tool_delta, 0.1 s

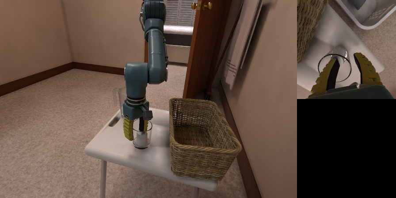R -30 384 453, 1 100 0, -72 0 -69, 45. Base. Camera 871, 2 46 89, 100 -4 0

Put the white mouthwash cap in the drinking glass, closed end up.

R497498490500500500499 B500500500
